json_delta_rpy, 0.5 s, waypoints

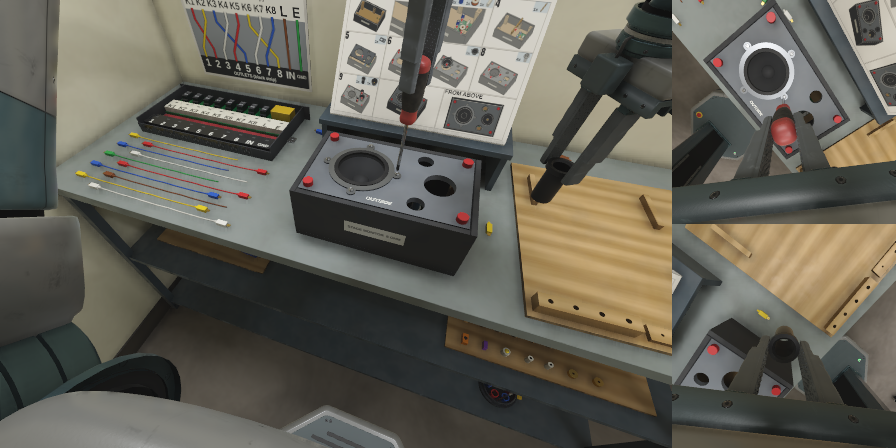R 589 -176 1027, 0 0 -100, -86 -51 0, 41. L 593 69 1120, 0 0 -100, 90 -45 0, 28. Base. Camera 128 26 1322, 60 22 -77, 34 -94 0

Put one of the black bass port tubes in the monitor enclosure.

{"right": {"position": {"x": 4.6, "y": 5.7, "z": 9.3}, "rotation": {"roll": 0.1, "pitch": -0.1, "yaw": 0.2}, "grip": 0.24}, "left": {"position": {"x": 0.3, "y": -0.3, "z": 0.2}, "rotation": {"roll": 0.0, "pitch": -0.2, "yaw": 50.9}, "grip": 0.14}, "base": {"forward": -0.1, "left": -0.2, "turn_left": 0.0}}
